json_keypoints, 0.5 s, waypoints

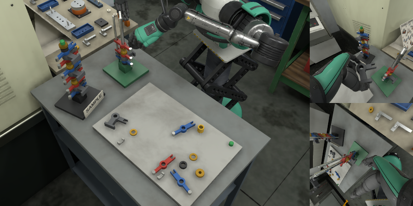R 404 -235 247, -2 99 -17, 40 -15 -90, 96, tips 15 -12 123, 21 106 124, 4 106 125, -13 107 122, -28 104 102. L 499 75 305, -2 -47 -88, -100 5 0, 44, tips 14 -6 124, 15 -85 125, 7 -45 63, -10 -42 56, -22 -42 51. Base. Camera 918 925 1079, -31 -55 -77, -86 50 -1
{"right": {"points": [406.1, -353.6, 267.2, 380.4, -226.9, 299.5, 427.1, -243.8, 194.7], "thumb": [15.0, -12.0, 123.1], "index": [21.1, 105.7, 124.2], "middle": [4.0, 106.2, 125.3], "ring": [-12.5, 106.7, 121.6], "little": [-28.2, 104.4, 102.2]}, "left": {"points": [501.4, 131.5, 410.8, 467.5, 76.7, 304.7, 531.1, 73.8, 305.0], "thumb": [13.9, -6.3, 124.4], "index": [14.6, -85.3, 125.3], "middle": [6.6, -44.6, 62.9], "ring": [-10.4, -42.4, 55.8], "little": [-22.1, -42.1, 50.6]}, "base": [0.0, 0.0, 0.000]}

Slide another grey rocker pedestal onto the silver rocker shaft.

{"right": {"points": [405.9, -353.8, 267.1, 380.3, -227.1, 299.4, 427.1, -244.0, 194.6], "thumb": [14.9, -11.9, 123.1], "ring": [-12.6, 106.7, 121.6], "little": [-28.2, 104.3, 102.2]}, "left": {"points": [467.3, 49.2, 486.5, 461.9, -11.7, 380.4, 507.8, 3.7, 380.3], "thumb": [16.0, -30.2, 122.4], "index": [16.3, -62.8, 123.4], "middle": [6.6, -44.6, 62.8], "ring": [-10.6, -42.6, 55.7], "little": [-21.6, -41.7, 50.8]}, "base": [0.1, 0.0, 0.000]}
